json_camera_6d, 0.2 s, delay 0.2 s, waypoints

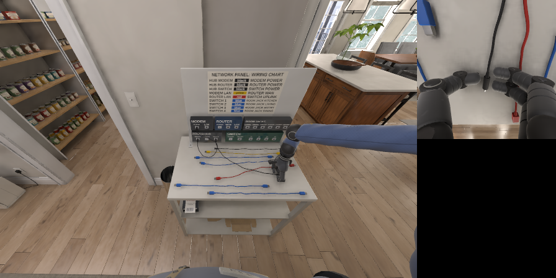R 460 243 933, 8 74 66, 9 -67 74, 22, tips 0 -23 159, 15 21 159, -15 22 160. Base. Head 0 42. Camera 813, -1 -74 -67
{"arm": {"position": [0.460, 0.243, 0.933], "rotation": [-0.992, 0.001, 0.125, 0.092, -0.668, 0.739], "gripper": 0.022, "thumb": [0.000, -0.023, 0.159], "index": [0.015, 0.021, 0.159], "middle": [-0.015, 0.022, 0.160]}, "base": [0.000, 0.000, 0.000], "head": [0.000, 0.734]}

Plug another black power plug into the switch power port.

{"arm": {"position": [0.460, 0.240, 0.931], "rotation": [-0.991, -0.002, 0.136, 0.102, -0.667, 0.738], "gripper": 0.015, "thumb": [0.000, -0.019, 0.159], "index": [0.015, 0.018, 0.160], "middle": [-0.015, 0.018, 0.160]}, "base": [0.000, 0.001, 0.000], "head": [0.002, 0.733]}
